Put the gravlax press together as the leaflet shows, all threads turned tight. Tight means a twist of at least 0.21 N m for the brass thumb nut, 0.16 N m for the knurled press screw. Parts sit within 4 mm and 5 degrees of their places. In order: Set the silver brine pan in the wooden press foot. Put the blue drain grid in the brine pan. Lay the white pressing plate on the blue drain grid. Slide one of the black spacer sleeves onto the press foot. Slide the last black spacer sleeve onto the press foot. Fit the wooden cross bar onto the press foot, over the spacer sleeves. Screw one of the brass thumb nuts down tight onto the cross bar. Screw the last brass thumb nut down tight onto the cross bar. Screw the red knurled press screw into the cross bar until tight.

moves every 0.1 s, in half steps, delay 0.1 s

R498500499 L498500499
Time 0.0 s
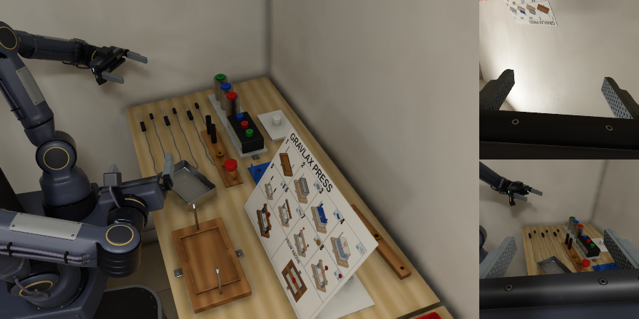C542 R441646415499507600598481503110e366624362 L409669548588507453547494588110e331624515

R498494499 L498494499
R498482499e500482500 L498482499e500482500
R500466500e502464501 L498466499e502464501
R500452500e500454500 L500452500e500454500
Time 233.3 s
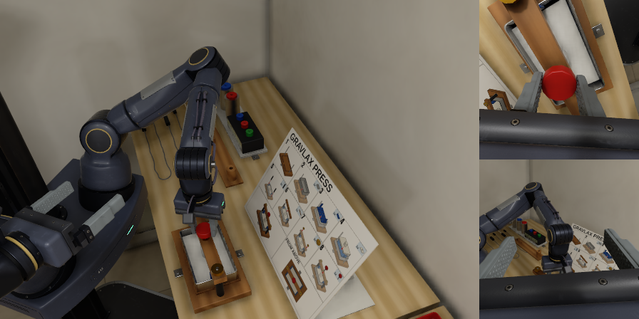C542 R433623372549507587586481452110e341601365 L466713422501600500403501523040e471641499

L500498500500608502500
L500498500500608502500e514536502
L500498500500608502500
L500498500500608500500e512530499
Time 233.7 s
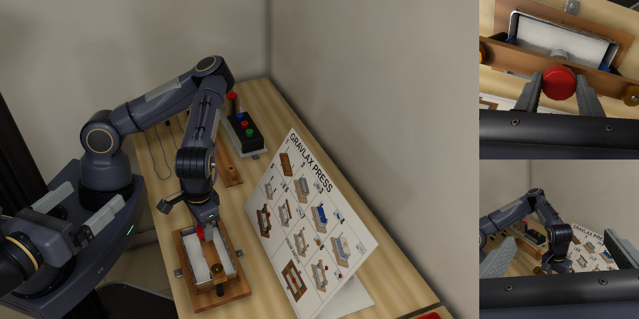C542 R433623372549507587586481452110e341601365 L466714422500600499458501591040e474648500

L500498500500610500500e512532497
L500498500500610500500
L500498500500608500500e510530497
L500498500500610500500
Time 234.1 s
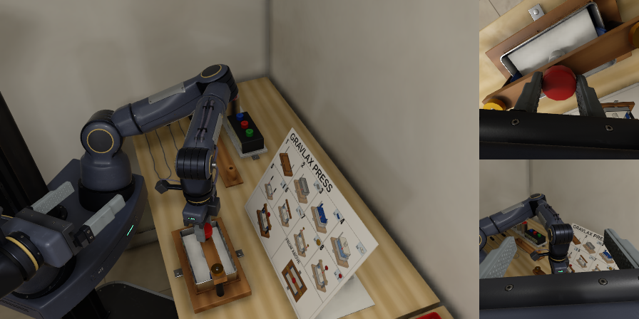C542 R433623372549507587586481452110e341601365 L466714422500600500536500593040e476655499

L500498500500608500500e509530493
L500498500500604498500
L500498500500588498500
L500498500498568500500e504518498
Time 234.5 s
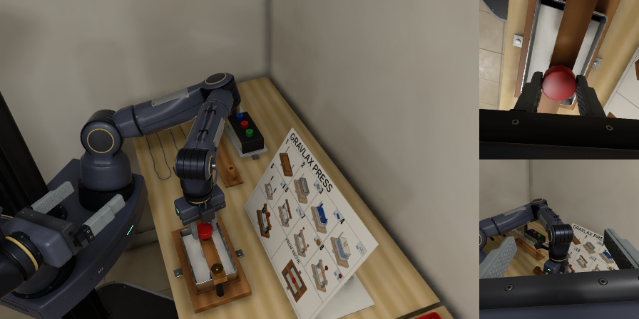C542 R433623372550507587586481452110e341601365 L466714422500600500587500549040e478660499

L500498500498538500500
hold
hold
hold
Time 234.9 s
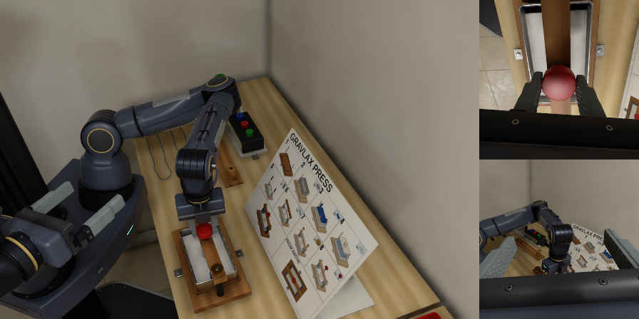C542 R433623372549507587586481452110e341601365 L466714422500600500598500519040e479663499

L500498500500500500510
L498498500500496500500
L498498500500474500500
L498498500500450500500
L498498502500422498500e496486502
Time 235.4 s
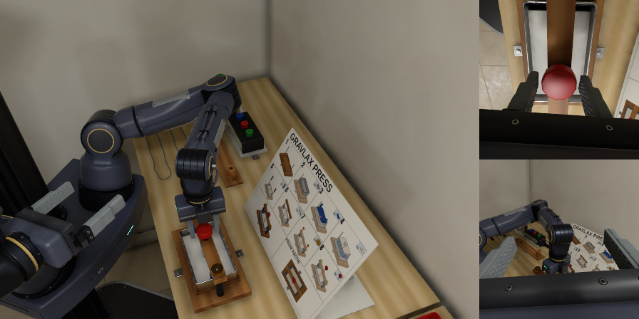C542 R433623372549507587586481452110e341601364 L466714422500600500595500530050e479662498

L498500502500400498500
L498500502500394500500e494478503
L498498502500394500500
L498498500500390500500e492474501
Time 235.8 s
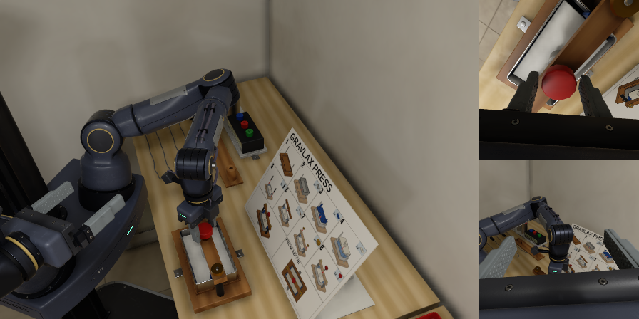C542 R433623372549507587586481452110e341601365 L466714422500600500552500585050e477658499

L498498500500392500500
L498498502500392500500e490474501
L498498502500392498500
L498500502500392500500e490474499
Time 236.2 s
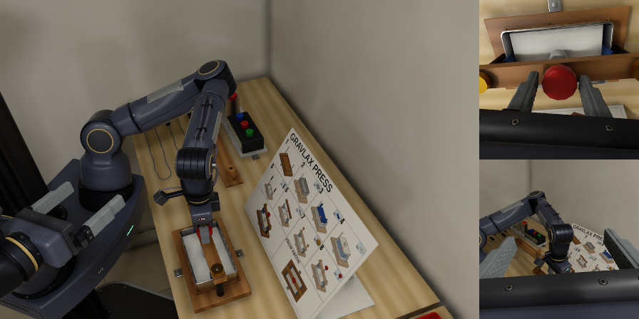C542 R433623372549507587586481452110e341601365 L466714422500600500475500597050e475651499

L498500502500392500500
L498498500500392500500e490472497
L498498500500392500500
L500500502500388500500e487472495
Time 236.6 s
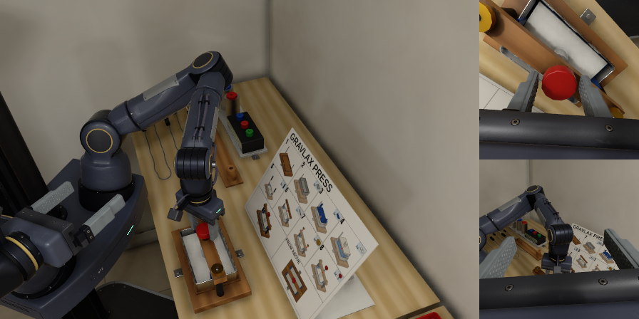C542 R433623372549507587586481452110e341601365 L466714422500600500413500550050e473645499

L498498502500390500500
L498498500500390500500e485470494
L498498502500390500500
L498498502500394500500e483472492
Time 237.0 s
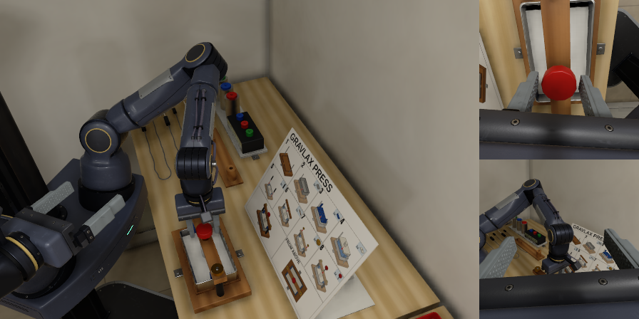C542 R433623372549507587586481452110e341601365 L466714422500600500402500481050e470638498

L498498502500392500500
L498500500500390500500e483472490
L498498500500392500500
L498498502500390500500e481472490
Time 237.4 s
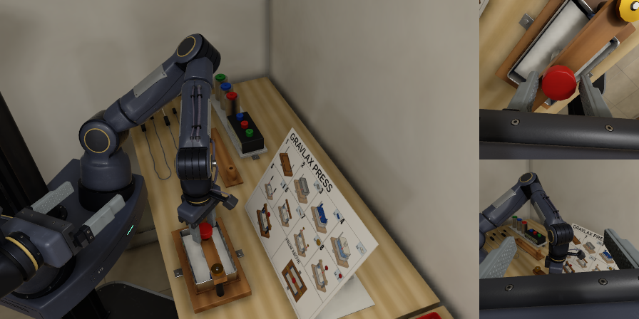C542 R433623372549507587586481452110e341601365 L466714422500600500453500412050e466632496

L498498502500392500500
L498500502500394500500e481474488
L498498500500394500500
L498498502500412500500e485482490
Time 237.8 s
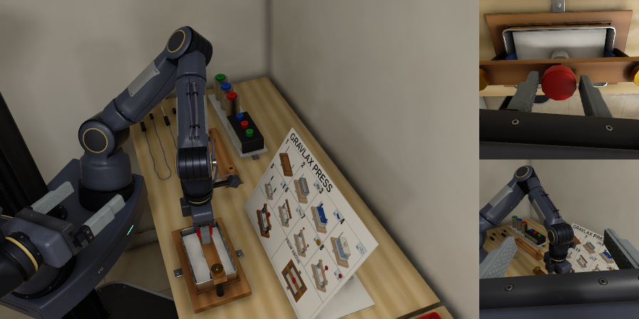C542 R433623372549507587586481452110e341601365 L466714422500600500529500404050e461625494

L500498502500432500500
L500500502500464500500
L498498500500488500500
hold
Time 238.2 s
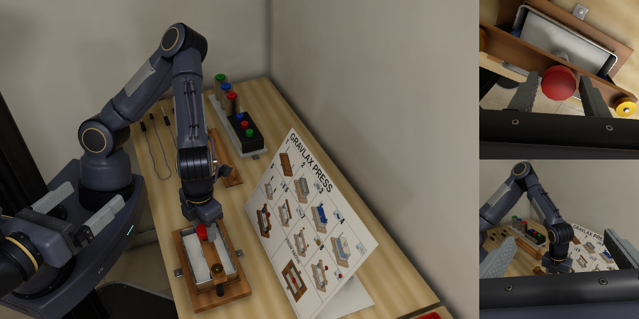C542 R433623372549507587586481452110e341601365 L466714422500600500565500424050e458622492

L498498502500500498483
hold
hold
hold
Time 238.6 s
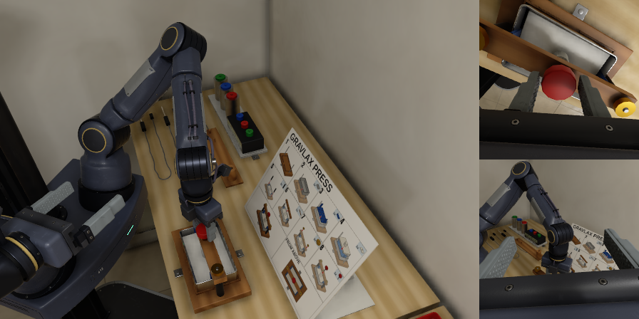C542 R433623372549507587586481452110e341601365 L466713422500600500566500425042e458622492

hold
hold
L498500500500504500492
L498500500500524500500
L498500500500550500500
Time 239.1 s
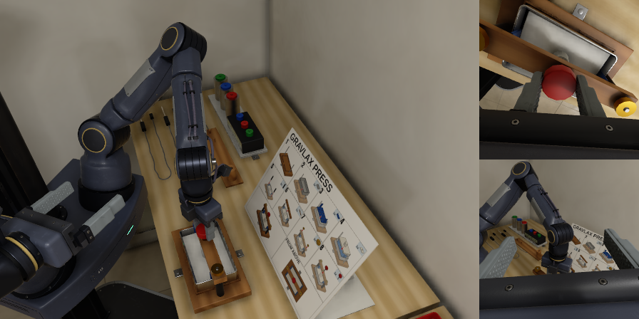C542 R433623372549507587586481452110e341601365 L466713422500600500564500423040e458622492

L498500500500578502500e521524512
L498500500500600502500
L498500500500608500500e526532513
L498500500500608500500
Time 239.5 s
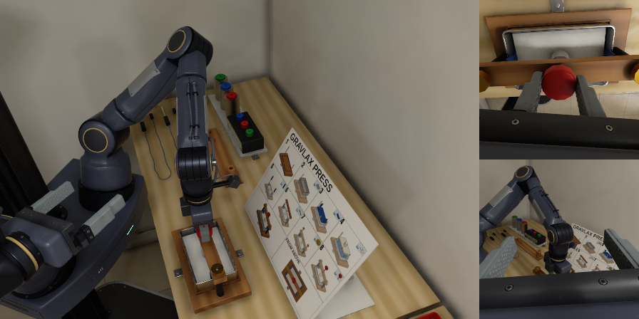C542 R433623372549507587586481452110e341601365 L466714422500600500518500402040e461625494

L498500500500610500500
L498500500500608500500e521534510
L498500500500610500500
L498500500500608500500e521536508
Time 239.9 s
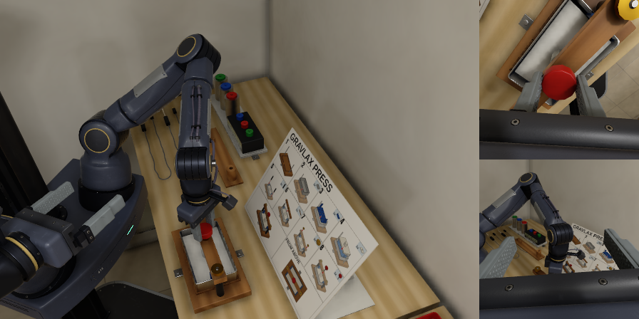C542 R433623372550507587586481452110e341601365 L466714422500600500435500424040e466632497

L498500500500610500500
L498500500500610500500e521536506
L498500500500610500500
L498500500500610500500e519536504
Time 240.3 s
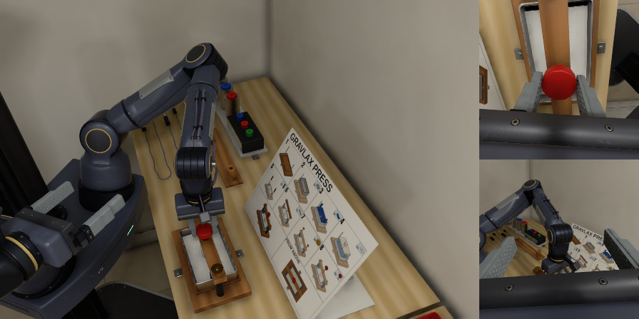C542 R433623372549507587586481452110e341601365 L466714422500600500400500494040e470639498

L498500500500608500500
L498500500500608500500e514534502
L498500500500608500500
L498500500500608502500e514534500
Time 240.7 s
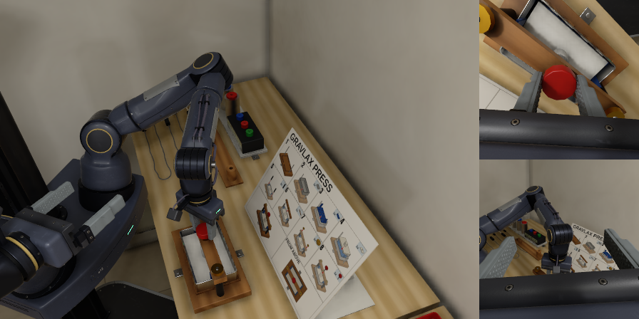C542 R433623372550507587586481452110e341601365 L466714422500600500427500568040e473646499

L498500500500608500500
L498500500500610500500e514536498
L498500500500610500500
L498500500500608500500
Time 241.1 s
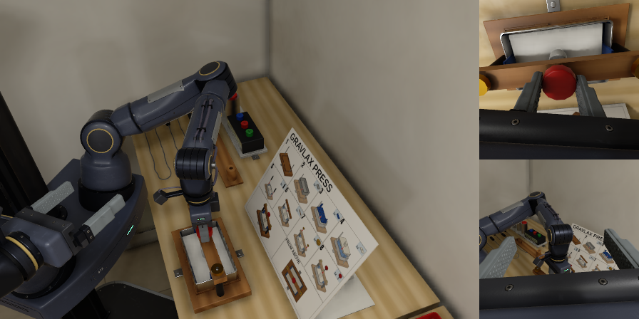C542 R433623372549507587586481452110e341601365 L466714422500600500497500600040e476652500

L498500500500610500500e510530497
L498500500500608500500
L498500500500608500500e508528497
L498500500500606500500
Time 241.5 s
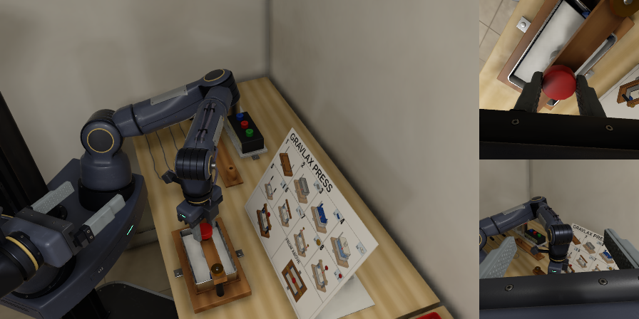C542 R433623372550507587586481452110e341601365 L466714422500600500570500572040e477658499

L498500500500588500500e506524495
L498500500500568500500
L498500500500536500500
L498500500500512500500
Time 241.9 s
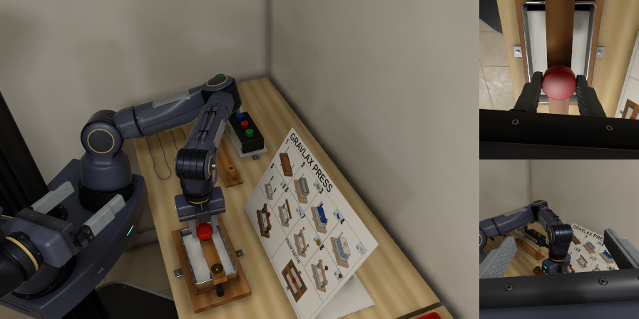C542 R433623372549507587586481452110e341601365 L466714422500600500598500521040e479663499

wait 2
L498500500500500500510
L498500500500496500500
L498500500500476500500
L498500500500450500500e498490502
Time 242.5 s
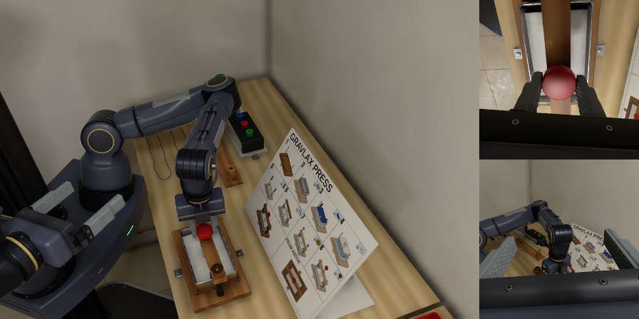C542 R433623372549507587586481452110e341601365 L466714422500600500598500520040e479663499

L500498502500422500500e498490498
L498498502500402500500
L498500502500392500500e492472503
L498498502500392500500e492474501
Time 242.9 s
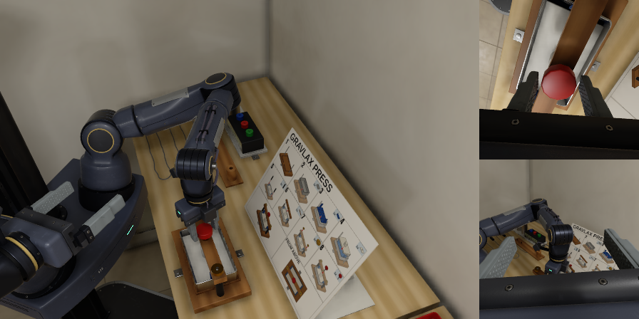C542 R433623372550507587586481452110e341601365 L466714422500600500575500567050e478660499

L498498500500390500500
L498498500500392500500e492474499
L498500502502390500500
L498500502500390500500e490472499
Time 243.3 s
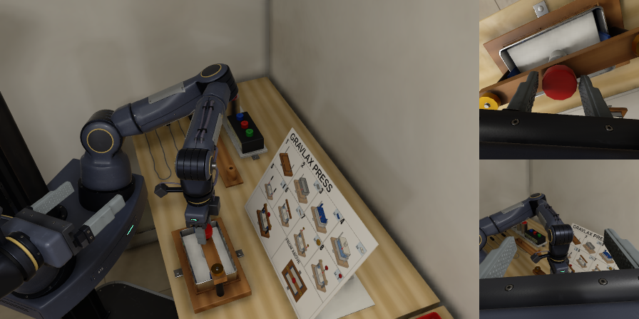C542 R433623372549507587586481452110e341601365 L466714422500600500505500600050e476654499

L500498502500390498500e490474499
L498498502500392500500
L498498500500392500500e488468497
L498498500500392500500e489472495
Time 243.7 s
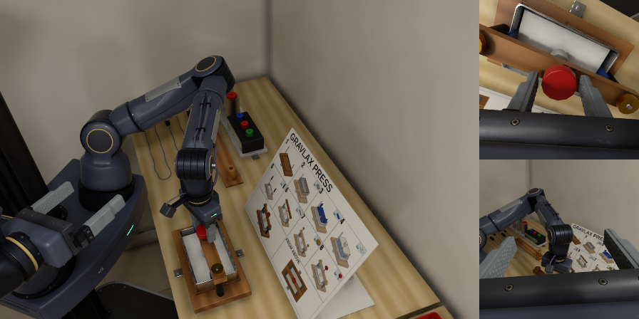C542 R433623372549507587586481452110e341601365 L466714422500600500439500579050e474647499

L498498502500394500500
L498498502500390500500e485470496
L498500502500390500500
L498500502500390500500e485472494
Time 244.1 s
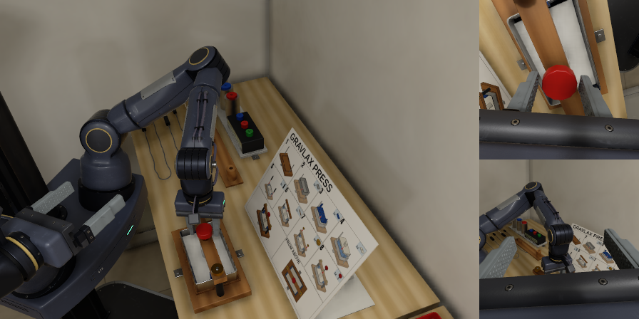C542 R433623372549507587586481452110e341601365 L466714422500600500400500502050e471641499

L498498500500392500500
L498498500500390500500e483470490
L500498502500390500500
L498498502500392500500e483472492
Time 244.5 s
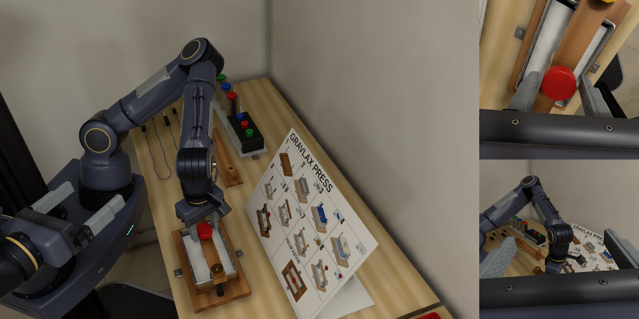C542 R433623372549507587586481452110e341601365 L466714422500600500430500429050e467634497

L498498502500390500500
L498498500500390500500e481472488
L498500500500392500500
L498500502500394500500e481476488
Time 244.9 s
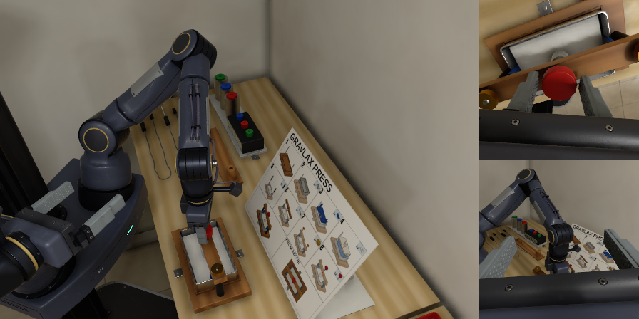C542 R433623372549507587586481452110e341601365 L466714422500600500501500400050e463627495

L498498502500412500500
L498498502500434500500
L498498500500464498500
hold
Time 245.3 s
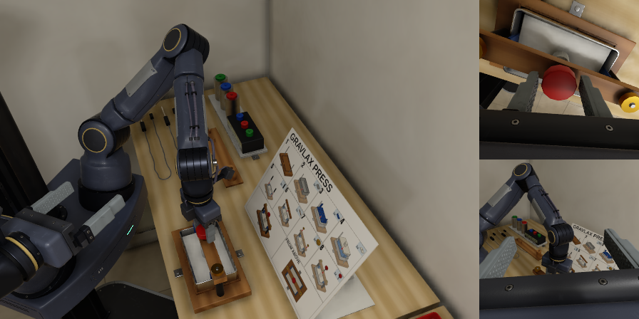C542 R433623372549507587586481452110e341601365 L466714422499600500561500421050e459623493

L498500502500498500500
L498500502500500500483
L498498502
L498498502
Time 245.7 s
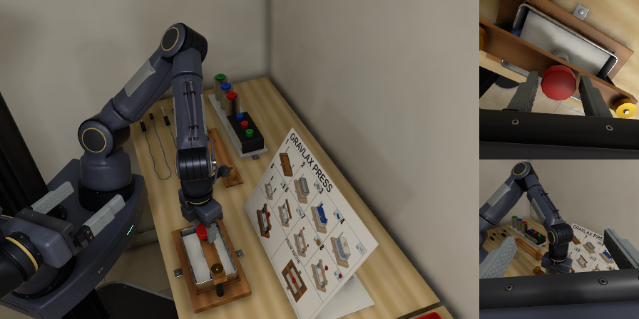C542 R433623372549507587586481452110e341601365 L466714422500600500566500425050e459622492

hold
hold
hold
L498500502500504500500
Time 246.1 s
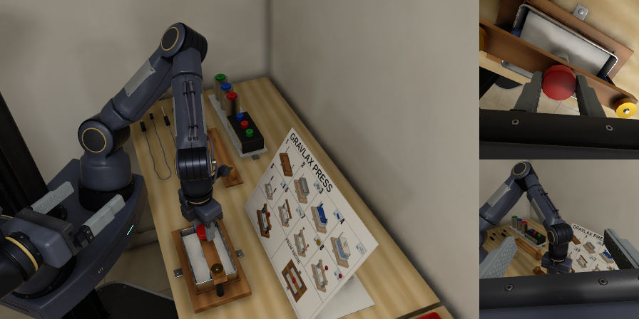C542 R433623372549507587586481452110e341601365 L466714422500600500566500425040e458622492

L498500502500524500492e511512505
L498500502500550500500
L498500502500578500500
L498500500500598500500e521528510
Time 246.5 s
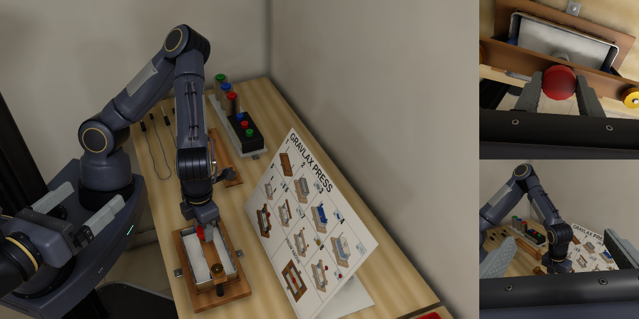C542 R433623372550507587586481452110e341601365 L466714422500600500551500414040e460624493

L498500500500606502500
L498500500500608502500e523534511
L498500500500610500500
L498500502500610500500e523534509
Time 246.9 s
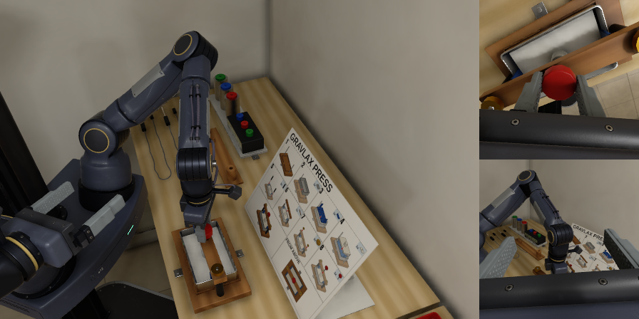C542 R433623372549507587586481452110e341601365 L466714422500600500479500402040e464629496

L498500502500608500500
L498500500500606500500e521534508
L498500500500578500500
L498500500500554500500
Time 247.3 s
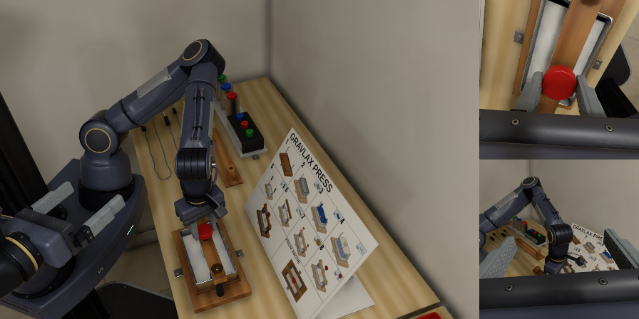C542 R433623372550507587586481452110e341601365 L466714422500600500412500452040e468636498

L498500500500540500500
L498500500500536500500
L498498500500534500500
L498498500500540500500e508518503
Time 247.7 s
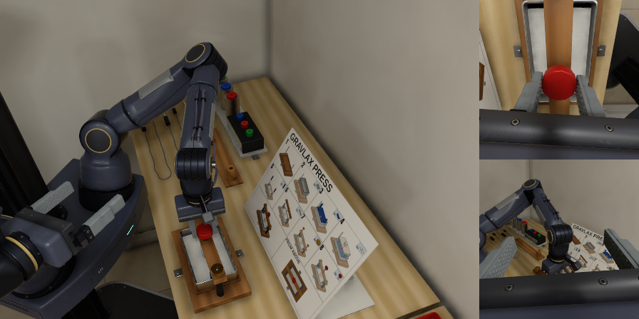C542 R433623372549507587586481452110e341601365 L466714422500600500403500477040e470638498

L498500500500566500500
L498500500500592500500e515530504
L498500500500606500500
L498500500500608502500e516534502
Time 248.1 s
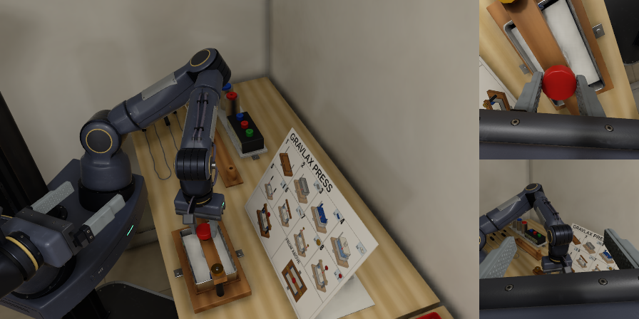C542 R433623372549507587586481452110e341601365 L466714422500600500403500524040e472643499

L498500500500608502500
L498500500500608500500e514534500
L498500500500608500500
L498500500500610502500e512534501
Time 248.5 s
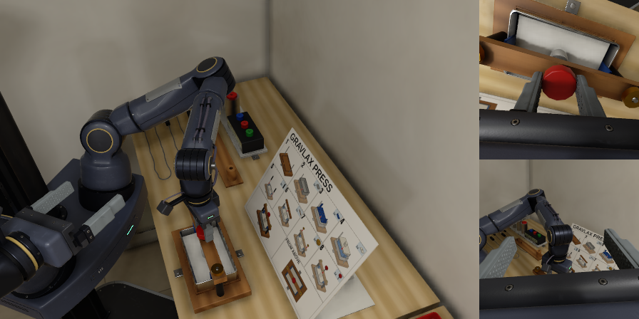C542 R433623372550507587586481452110e341601365 L466714422500600500458500591040e475649499

L498500500500608502500
L498500500500608500500e510530497
L498500500500610500500e512536497
L498500500500610500500
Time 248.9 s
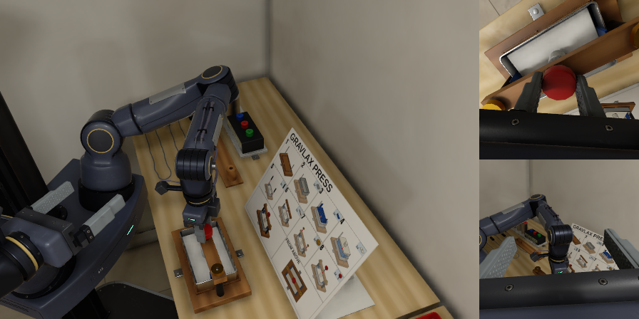C542 R433623372549507587586481452110e341601365 L466714422500600500526500597040e477655499

L498500500500612500500e508528497
L498500500500608500500
L498500500500590500500
L498500500500568500500e504516500
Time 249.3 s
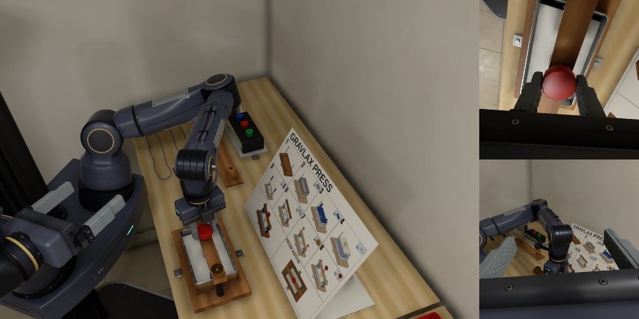C542 R433623372550507587586481452110e341601365 L466714422500600500591500541040e478661499

L498498500500536500500
hold
hold
L500498500500500500510
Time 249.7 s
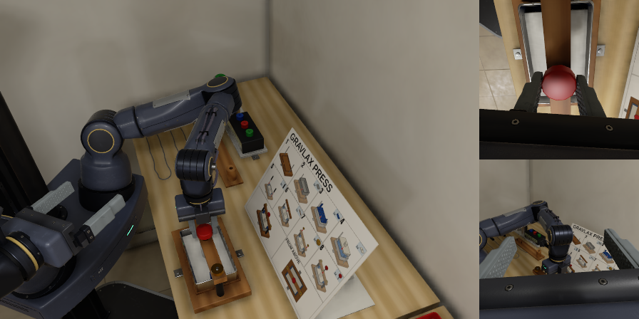C542 R433623372549507587586481452110e341601365 L466714422500600500598500520040e479663499

L500498502500496500500
L500498502500476500500
L498500502500450500500e498492500
L498500500500424500500
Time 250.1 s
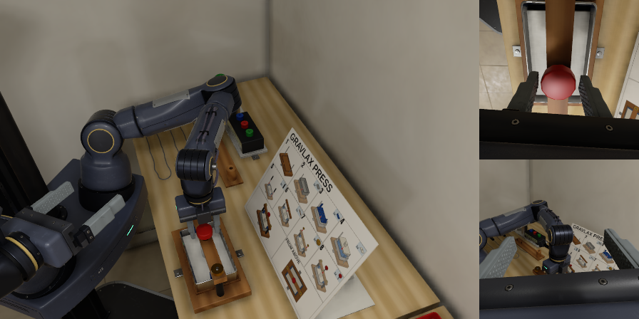C542 R433623372550507587586481452110e341601365 L467714422500600500595500531050e479662499

L498500500500404500500e496482500
L498498502500396500500
L498498502500396500500e492474501
L498498502500394500500e492474501
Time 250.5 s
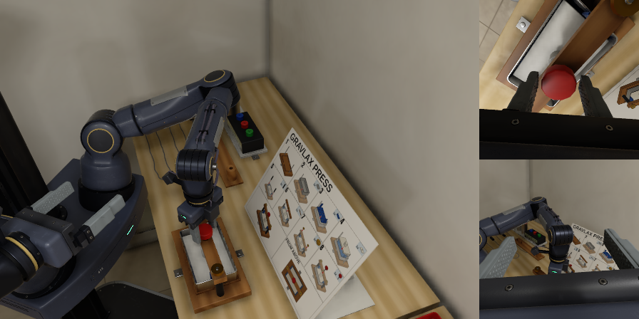C542 R433623372549507587586481452110e341601365 L466715422500600500562500579050e478659499

L498498500500394500500e494478499
L498498500500394498500
L498500500500392500500e492476499
L498500502500394500500
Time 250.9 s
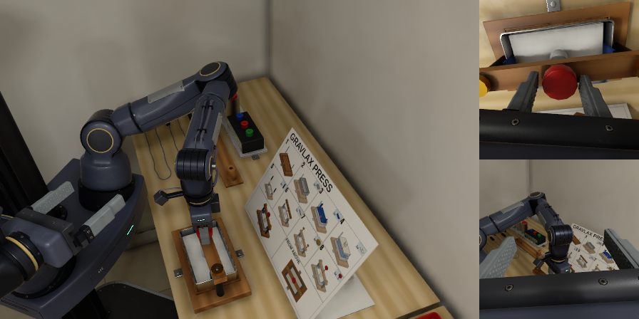C542 R433623372549507587586481452110e341601365 L466714422500600500478500598050e476653499

L498498502500396500500e490474499
L498498502500394500500
L498498502500394500500e487470495
L498498500500394500500
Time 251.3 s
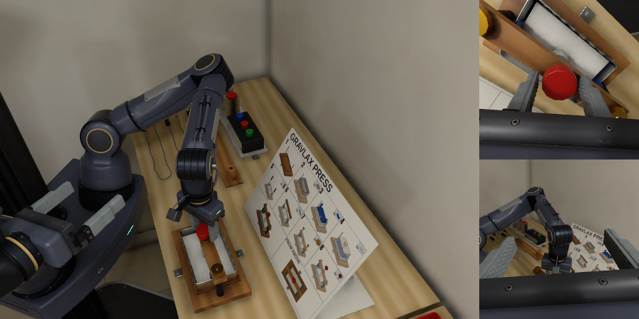C542 R433623372549507587586481452110e341601365 L466715422500600500416500555050e474647499

L498498502500394500500e487474495
L498498502500394500500
L498500502500394500500e487474493
L498498500500392500500
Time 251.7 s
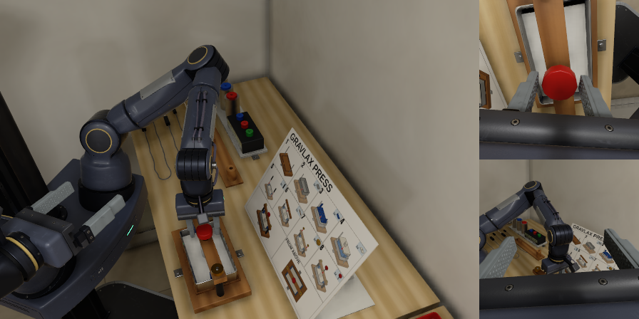C542 R433623372549507587586481452110e341601365 L466714422500600500402500480050e471640499

L498498500500394500500
L498498502500396500500e483472492
L498500502500394500500
L500500502500394500500e485476492
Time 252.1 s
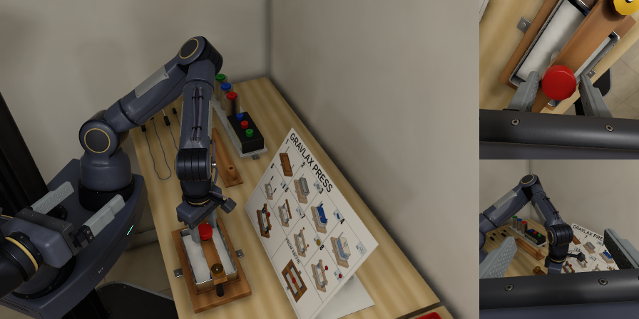C542 R433623372549507587586481452110e341601365 L466714422500600500437500423050e467633497

L498498500500398500500
L498498502500414500500
L498498502500436500500e489486495
L498498502500462500500
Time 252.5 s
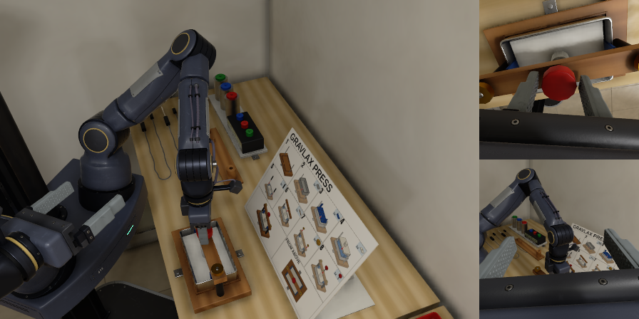C542 R433623372549507587586481452110e341601365 L466714422500600500509500400050e463628495

hold
hold
L498500500500502500483
hold
hold
